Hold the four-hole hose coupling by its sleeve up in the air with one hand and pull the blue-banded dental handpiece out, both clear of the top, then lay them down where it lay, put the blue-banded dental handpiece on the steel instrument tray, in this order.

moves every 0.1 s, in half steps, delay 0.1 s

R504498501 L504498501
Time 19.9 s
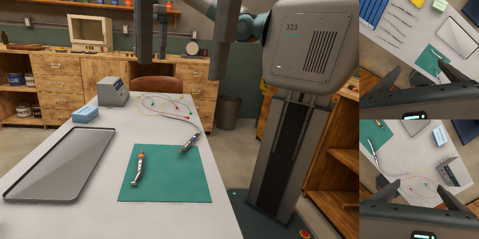C523 R469522454500600500426500567128e490444537 L496511324500600500426500567128e580459326

hold
R502498502
R501500504500502500500
R500502508498504498500
R499504513498506498500
R497508515497508496500
R495510517497508496500
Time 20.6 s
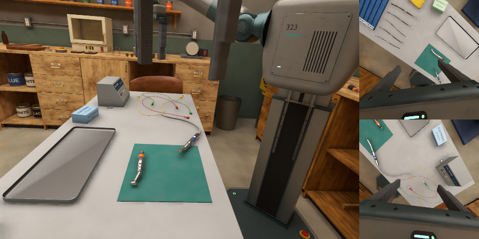C523 R469522456501600499427501569128e490446539 L496511324500600500426500567128e580459326

R496514519495510495500
R496518519495510495500
R496522521494510493500
R496524519494512493500
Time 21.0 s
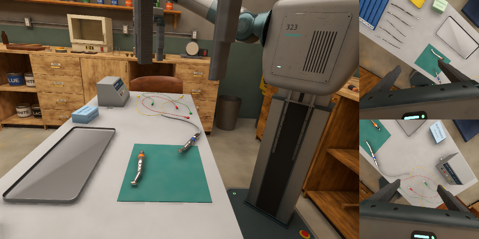C523 R468525458504600496431505572128e490452543 L496511324500600500426500567128e580459326

R497528517494512491500e495560524
R499534515494512491500e492568520
R502538510494510489500e487578515
R503542505494508489500e486582513
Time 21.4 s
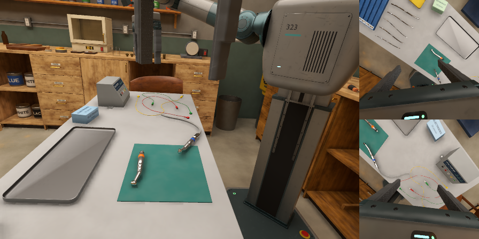C523 R467529461508599493436511576128e490462546 L496511324500600500426500567128e580459326

R505544497493508487500e483586508
R508546490493506487500e480590500
R510548481495504487500e474596491
R513548473495502487500e470594482
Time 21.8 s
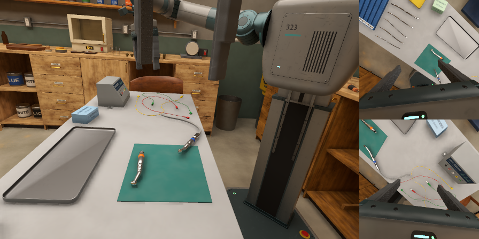C523 R467535461514598489440517578128e489470548 L496511324500600500426500567128e580459326

R513548465495500487500e463594471
R516546458497498486500e464592463
R518544449498494488500e460588453
R519540443500492488500e458580443 Le495500505
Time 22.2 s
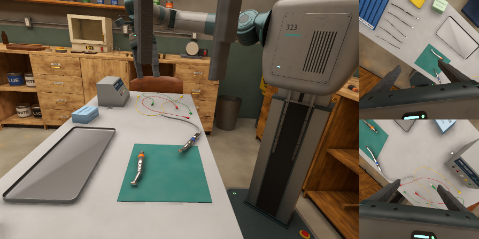C523 R469544455522597486442524578128e483486543 L496511324500600500426500567128e580459326

R520534437500490492500e456572434
R519530433503488493500e454562426
R522524428503486495500e452550416
R519518427504484497500e453538412
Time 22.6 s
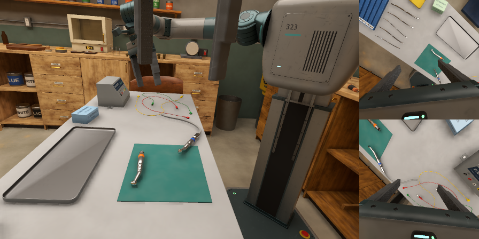C523 R471550446527595487439527574128e477496534 L496511324500600500426500567128e580459326

R518512427506484499500e455528409
R518506429506484501500e458522407
R516502431509484504500e460512406
R515498434509482506500e462500408
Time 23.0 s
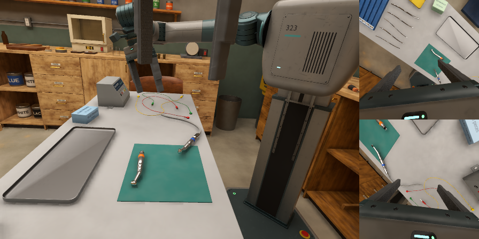C523 R473552436529595492434526571128e472499524 L496511324500600500426500567128e580459326

R511492436510482508500e465488409
R508488441510484510500e469484408
R507484445510486510500e473476418
R504482450511486512500e477476417
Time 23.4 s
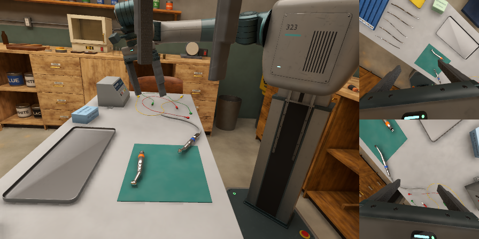C523 R474551425526597501426519565128e465498507 L496511324500600500426500567128e580459326

R503480454509486512500e480470422
R502478459509488514500e483468428
R501478465509490514500e486466433
R498478470509492514500e489468439
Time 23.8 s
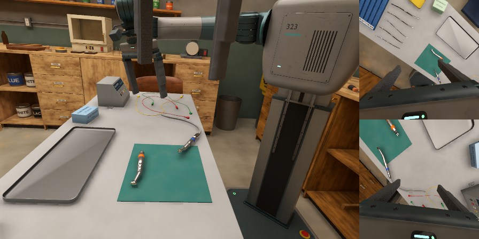C523 R474549418519598507421511560128e462493497 L496511324500600500426500567128e580459326

R499478474509492512500e491468447
R497480478508492511500e493472455
R498482482506494509500e494476462
R497484486504496509500e498480470
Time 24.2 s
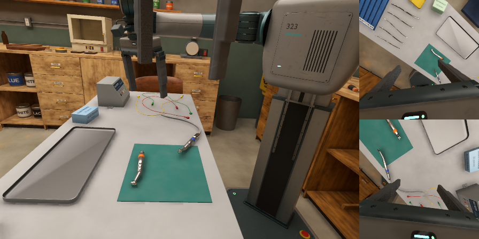C523 R474546414513598513418503557128e461488490 L496511324500600500426500567128e580459326

R498486490504496507500e497484478
R501490494e499488484
hold
hold
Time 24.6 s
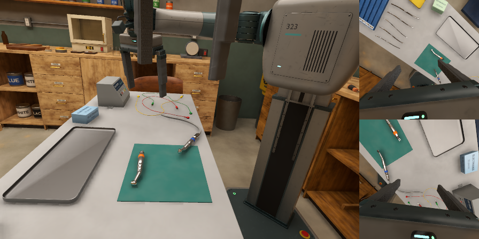C523 R473544413509598515417499556128e461486487 L496511324500600500426500567128e580459326

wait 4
R504496501
R506494501
hold
hold
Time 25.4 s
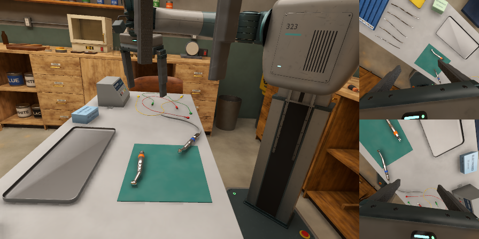C523 R473544413509598515417499556128e461486487 L496511324500600500426500567128e580459326

hold
L505500503
L508508519498498502500
L512520540496496503460
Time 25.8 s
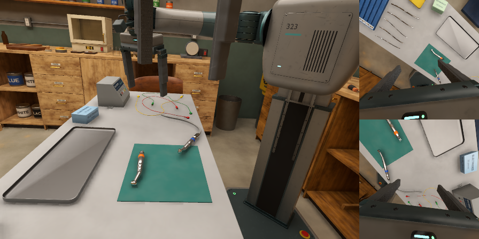C523 R473544413509598515417499556128e461486487 L496511325500600500426500567128e581459326

L520536567495494503460
L527550592495492503460
L531560608493490506460
L535564617493488506500
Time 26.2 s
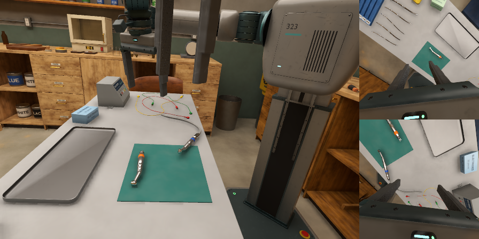C523 R473544413509598515417499556128e461486487 L499517336498600496423501564048e584460322

L535566619493488506500
L535566621493488506500
L535566621493488506500
L533566622493488506500
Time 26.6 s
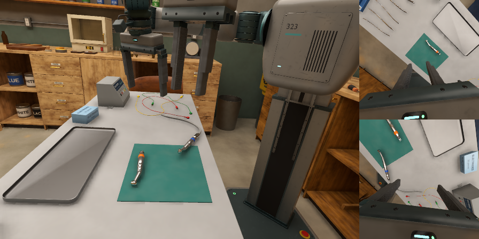C523 R473544413509598515417499556128e461486487 L503526352496600492420501560048e584462321

L533566622493488506500
L533568622493488506500
L535568621493488506500
L535570619493488508500
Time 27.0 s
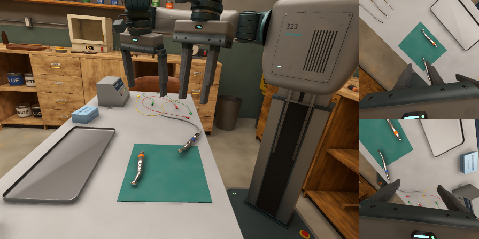C523 R473544413509598515417499556128e461486487 L508537370493599487416501554048e580465325

L534574614493488506500
L531580610493488506500
L529590602493488506500
L528594594493488506500
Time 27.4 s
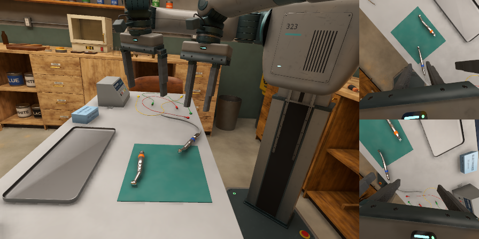C523 R473544413509598515417499556128e461486487 L513549387491598482413501549048e572468332

L522586575493490506500
L518570558495492505500
L511544534
L508524519
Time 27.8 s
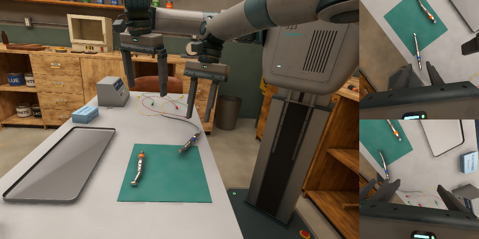C523 R473544413509598515417499556128e461486487 L516562399490597478410500543048e564476342

hold
hold
hold
hold
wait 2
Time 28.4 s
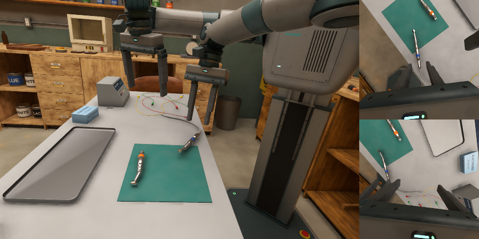C523 R473544413509598515417499556128e461486487 L516564400489597478410500543048e564477343

L506496499
hold
hold
L504496501
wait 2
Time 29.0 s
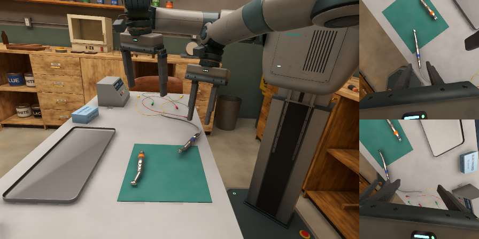C523 R473544413509598515417499556128e461486487 L517563400489597478410500543048e564477343

L504520499
L504542499
L504564497
L502570498
L502562500
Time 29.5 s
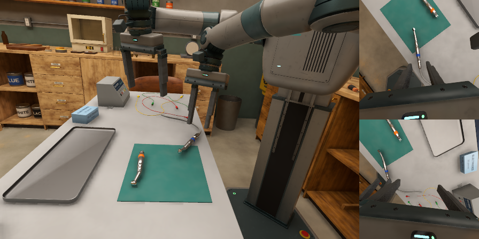C523 R473544413509598515417499556128e461486487 L517569400489597478410500543048e563482343

L502548500
L504528501
L504514499498500502500
hold
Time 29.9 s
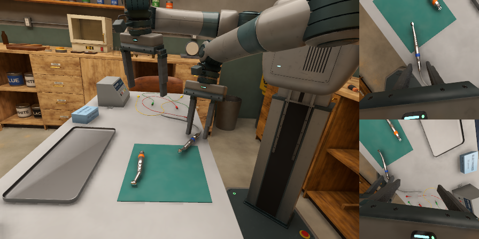C523 R473544413509598515417499556128e461486487 L517577400489597478410500543048e563485344

L502500502498500500460
L502498502500500500460
L502498502500500500461
hold
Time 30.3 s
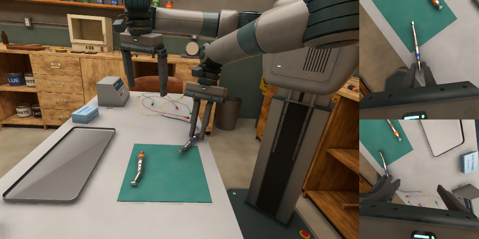C523 R473544413509598515417499556128e461486487 L517577400489597477410500543013e563486344

hold
hold
R516496487502498500500 L502474500
R531496471504496499460 L502448500
R552494446505494497460 L502410500
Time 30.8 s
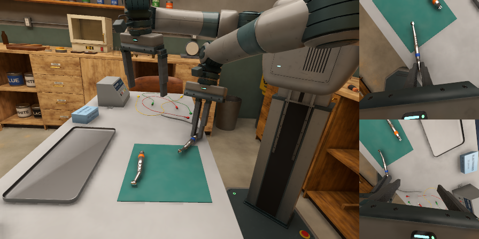C523 R475544411509598516416499555113e461485485 L517575400489597478410500543013e563484344

R571494428507492496460e501484398 L504386499
R584494413509490494460e505474378 L504386501
R589492408511490494500e512470369 L504402501
R591492406511488494500e519478363 L504434499
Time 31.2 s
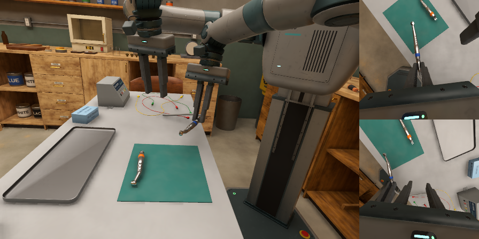C523 R485543399511597521414499551048e461483468 L517559400489597478410500543013e564474343

R593492405511488492500e526472362
R593492407511488492500e533468364
R588492410509490494500e538472369
R576492423507492494500
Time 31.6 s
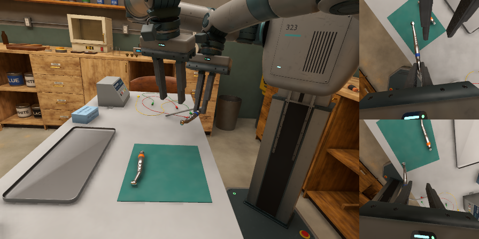C523 R497542387513596526411500546048e463479453 L517555399489597477410500543013e565472343

R561494440505494497500 L502498502
R541494461504496497500
hold
hold
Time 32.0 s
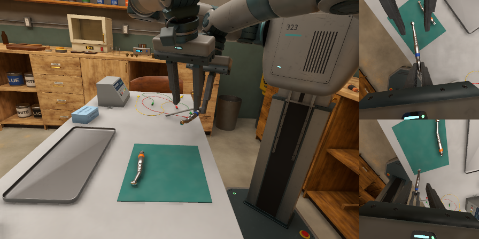C523 R505542378514594530410500543048e468477438 L517555400489597477410500543013e565471343

hold
hold
R506516507
R507536513
R510552518
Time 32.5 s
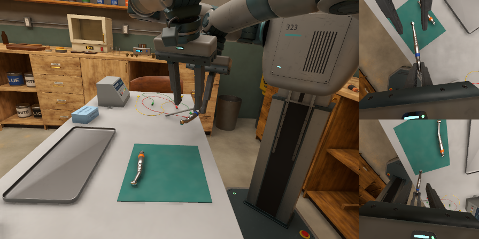C523 R506542377514594530410500543048e469477437 L517555400489597477410500543013e565471343

R510558520
R512552518
R509540514
hold
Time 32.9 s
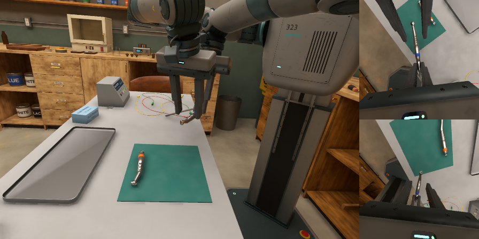C523 R507551380514594530410500543048e467483439 L517555400489597477410500543013e565471343

R505510505
hold
R502500502500502500460
R502498500500502500460
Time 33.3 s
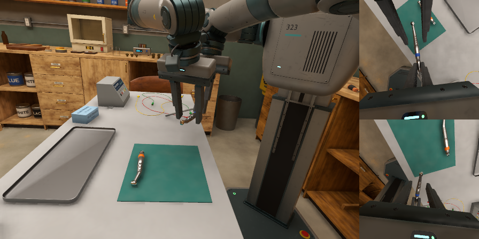C523 R508553381514594530410500543048e467484439 L517555400489597477410500543013e565471343

R502498500500500500460
R502498500500500500488
hold
hold
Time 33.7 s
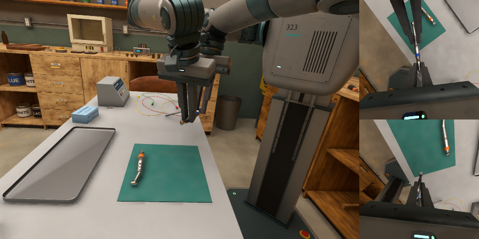C523 R507553381515594530410500543011e467484439 L517555400489597477410500543013e565471343

R501498494
R497498486
R494496479
R490496471
R484494461
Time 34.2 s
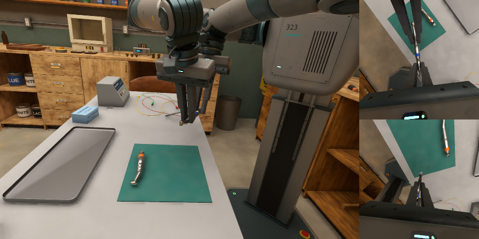C523 R507554379515594532410500543011e468484438 L516555398489596476410500543013e565471343

R482494453e514492469
R486494462
hold
hold
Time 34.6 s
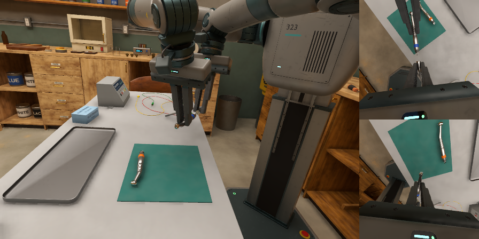C523 R504553374515594530410500544011e469484434 L517555400489597477410500543013e565471343

hold
hold
R505520503 L502518500
R505544503502500500500 L502544500
R506580507504498499500 L502578500
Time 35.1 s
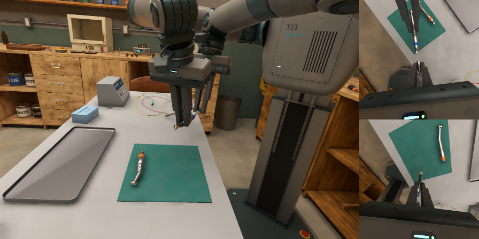C523 R504554373515594530410500543011e469484434 L517556400489597477410500543013e564473343

R506604507505498497500 L502602500
R508606509505498497500 L504600499
R508590507505500497500 L504586501
R507564505 L504562501
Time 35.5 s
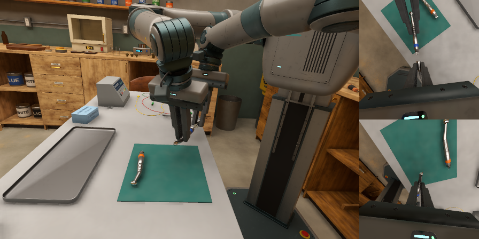C523 R504567374516593533410500543011e470492432 L516568399489597477410500543013e563480344

R505544503 L504542501
R505526503 L504524501
R502512502
hold
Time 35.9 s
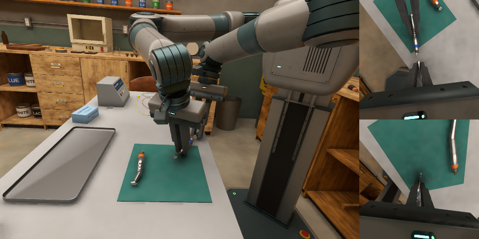C523 R505576374517593534410500543011e471497432 L517577400489597477410500543013e563486344

L502500502
hold
hold
R502498500500500500500
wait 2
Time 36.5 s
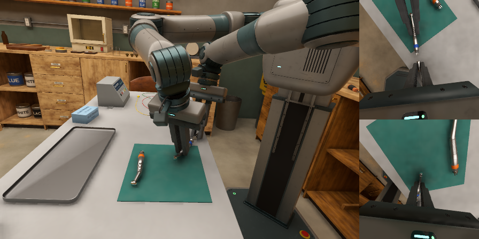C523 R505576374517592535410501543011e471498431 L517577400489597477410500543013e562486344

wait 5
R502498502500500500537 L502498500500500500535
R502500502
R502502502498500502500
hold
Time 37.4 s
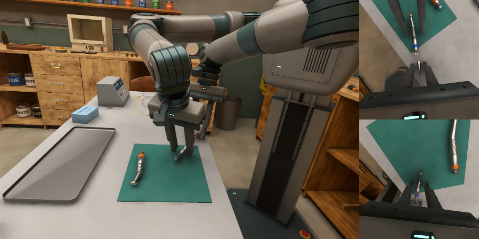C523 R505576374517592535410501543048e471498432 L517577400489597477410500543048e562486344

hold
hold
L502494500
L502476500
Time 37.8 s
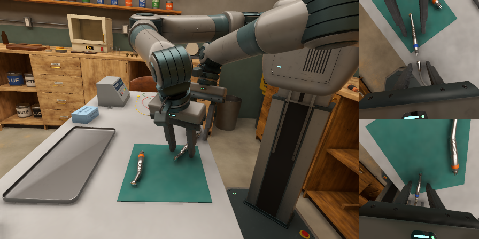C523 R505576374516593534410500543048e471498432 L517577400489597477410500543048e562486344

L506452501
L519422502
R504494499498500500500 L538402504
R504482497493500504500 L567404509
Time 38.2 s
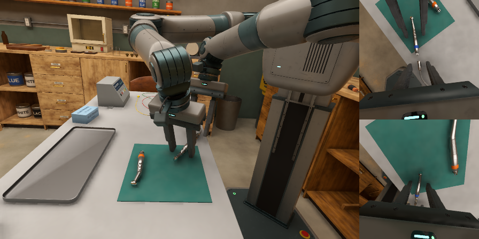C523 R505576374516593534410500543048e471498432 L518570400489597477410500543048e564480343

R502470498485500507500 L596418509
R502456502474500512500 L617436511
R504450507464500516500 L629448512
R510456520459500519500 L632454514
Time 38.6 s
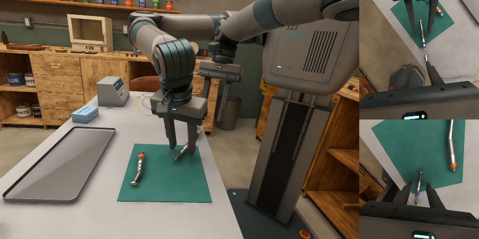C523 R505573374513595528410500543048e469495435 L529559401489597477410499543048e566473340

R517466531459500519500 L630458514
R520480537464500516500 L610464510
R519488533472500512500 L587474506
R515496523481500508500 L556484505
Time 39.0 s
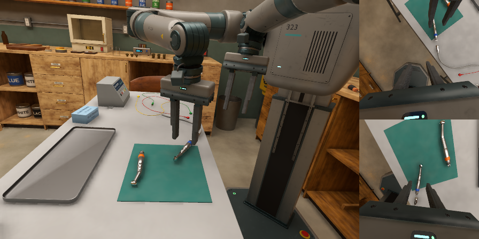C523 R506568378504600508410500543048e465491447 L547552403488597477410499543048e569467337

L531492502
hold
hold
hold
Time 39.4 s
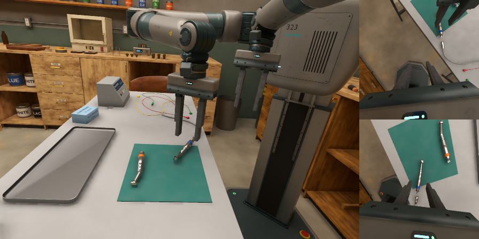C523 R508568381500600500410500543048e463491452 L554551403489597477410500543048e570466337

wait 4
R500498500
hold
hold
hold
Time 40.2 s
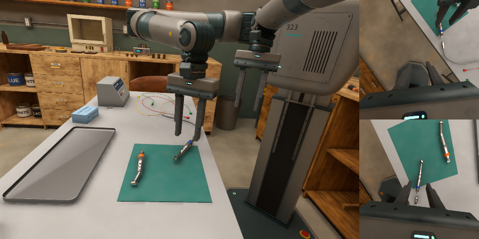C523 R507568381500600500410500543048e463491452 L554551403489597477410500543048e570466337

R504502499
R504514499
R504530497
R504542497e503520493
R504548497
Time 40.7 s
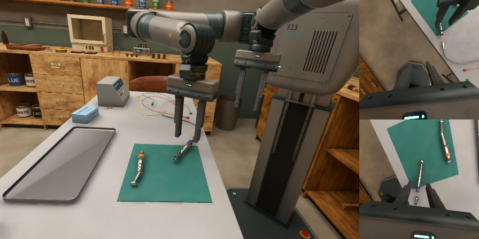C523 R508570380500600500410500543048e463493452 L554551403489597477410500543048e570466337

R502542500
R502534500
hold
hold
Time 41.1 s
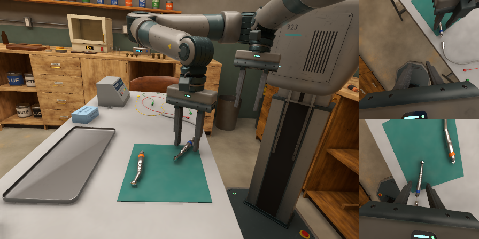C523 R508577380500600500410500543048e464496451 L554551403489597477410500543048e570466337

hold
R504500501500498500460
R504498501500498500460
R504498501500500500464
